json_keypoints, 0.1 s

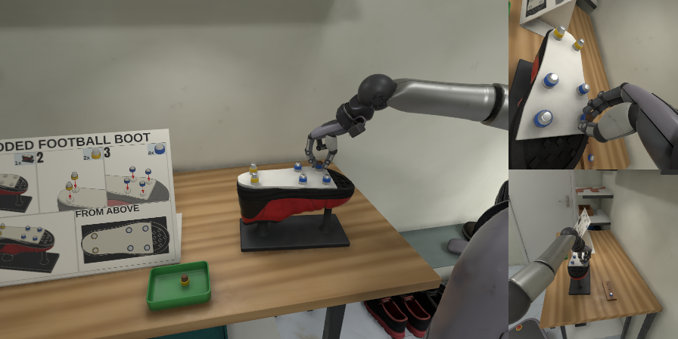R 462 -259 183, -1 0 -100, 98 18 -1, 10, tips 13 28 104, 20 50 105, 5 52 105, -8 36 47. Base. Camera 101 304 510, 64 -61 -47, -70 -72 0
{"arm": {"points": [463.4, -258.9, 303.3, 447.3, -261.2, 183.4, 477.0, -255.9, 183.1], "thumb": [12.6, 28.2, 103.9], "index": [19.5, 50.1, 104.6], "middle": [5.0, 51.7, 105.4], "ring": [-8.4, 35.6, 47.1]}, "base": [0.0, 0.0, 0.000]}

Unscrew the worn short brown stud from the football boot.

{"arm": {"points": [462.3, -260.4, 303.7, 454.5, -267.0, 183.7, 469.4, -253.6, 183.7], "thumb": [12.3, 39.9, 100.1], "index": [18.6, 44.9, 102.8], "middle": [4.9, 45.4, 102.7], "ring": [-8.4, 34.9, 47.3]}, "base": [0.0, 0.1, 0.000]}
